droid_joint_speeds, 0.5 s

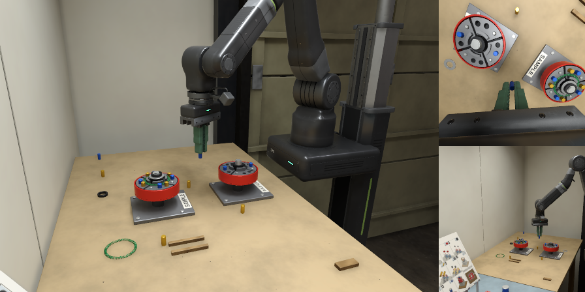R joints -24 35 97 0 47 78, 491 120 132, 1 0 -100, 80 60 0, 9. Torso joints 477. Base. Camera 691 882 395, -30 -90 -31, -95 31 1

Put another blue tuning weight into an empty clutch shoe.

[-0.45, -0.21, 0.32, 0.00, -0.11, 0.93, 1.00, 0.000, 0.000, 0.000, 0.000]
